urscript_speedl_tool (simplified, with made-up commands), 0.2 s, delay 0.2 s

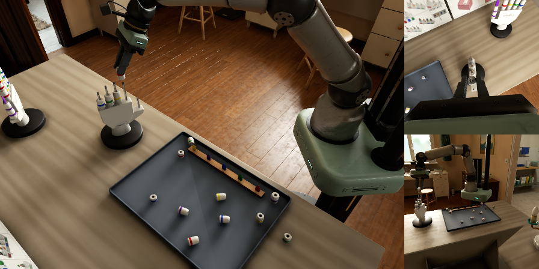R -234 484 751, -44 87 -23, -47 0 88, 20. Base. Camera 743, 0 71 70, 100 -1 0

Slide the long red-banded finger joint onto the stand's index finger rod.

speedl(in_tool([-0.018, -0.001, 0.028, 0.00, 0.00, 0.00]), a=5)
rq_move(254)
set_base([0.000, 0.000, 0.00])
